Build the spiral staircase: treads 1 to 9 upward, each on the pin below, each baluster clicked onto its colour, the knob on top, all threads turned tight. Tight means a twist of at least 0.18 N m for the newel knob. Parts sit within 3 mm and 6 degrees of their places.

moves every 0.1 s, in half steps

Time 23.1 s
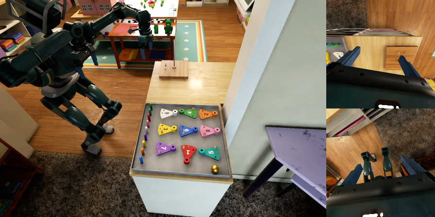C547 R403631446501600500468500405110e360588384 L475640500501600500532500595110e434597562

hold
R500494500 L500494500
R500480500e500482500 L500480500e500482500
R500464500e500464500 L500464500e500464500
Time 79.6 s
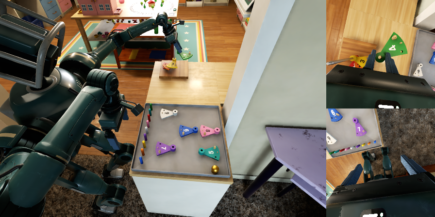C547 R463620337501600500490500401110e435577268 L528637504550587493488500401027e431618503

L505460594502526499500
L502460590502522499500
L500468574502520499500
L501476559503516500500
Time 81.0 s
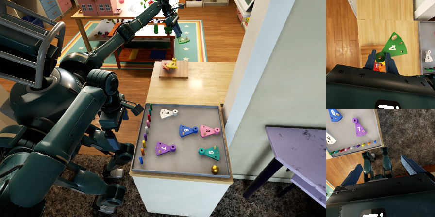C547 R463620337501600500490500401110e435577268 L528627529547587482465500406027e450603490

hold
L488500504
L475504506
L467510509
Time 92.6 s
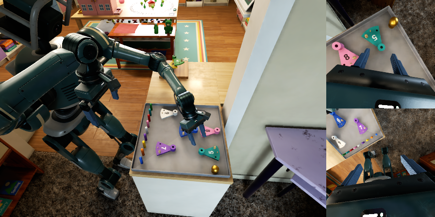C547 R453602347501600500464500407110e408559287 L540677361531587461422500437060e492626451

L499504488
hold
hold
hold
hold
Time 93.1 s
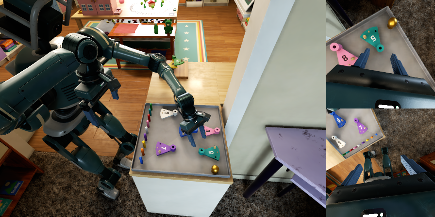C547 R453602347501600500464500407110e408559287 L540677360531586461422500437060e491626450

L505514494500500500494
L510528487500500500484
L514540482
L517544480500500500493
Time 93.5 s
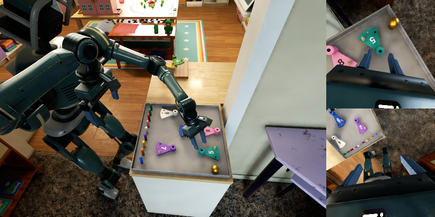C547 R453602347501600500464500407110e408559287 L542684357531587461422500437042e490628446

L516544481
L514536485
L509526488
L505516494
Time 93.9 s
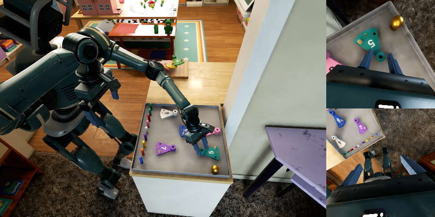C547 R453602347501600500464500407110e408559287 L545691354531587461422500437042e488630439

hold
hold
L500500500500500500460
L500500500500500500460
L500500500500500500460
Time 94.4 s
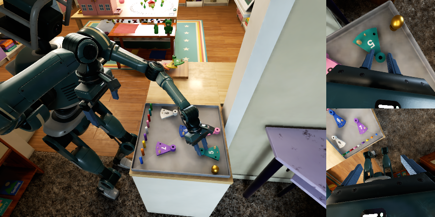C547 R453602347501600500464500407110e408559287 L545691354531587461422500437032e488631438

hold
hold
hold
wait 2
L500480500
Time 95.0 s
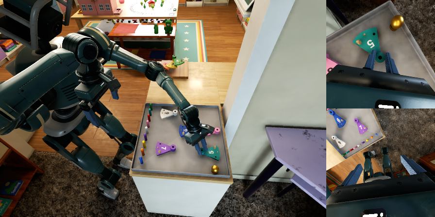C547 R453602347501600500464500407110e408559287 L545691354531587461422500437027e488631438

L500458500
L500434503
L500422510
L498426534500502500500
